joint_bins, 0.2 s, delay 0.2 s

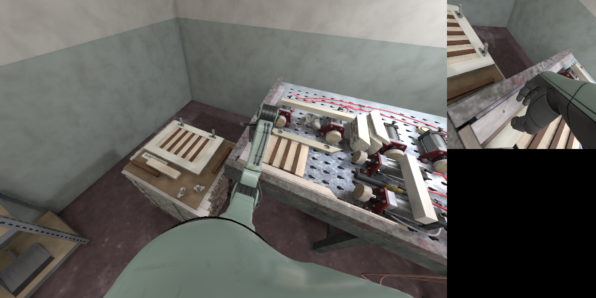R joints 35 36 95 6 -107 -13, 606 -326 902, -20 6 -98, 92 -33 -21, 39, tips 20 27 149, 31 85 150, 8 85 150, -14 48 80. Torso joints 544. Base. Head -15 50. Camera 104 -20 1520, 62 -17 -77, -26 -97 0

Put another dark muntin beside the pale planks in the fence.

121 130 123 144 127 99 85 128 128 128 128 128 128 128 128 128 128 128 128 128 128 128 128 128 128
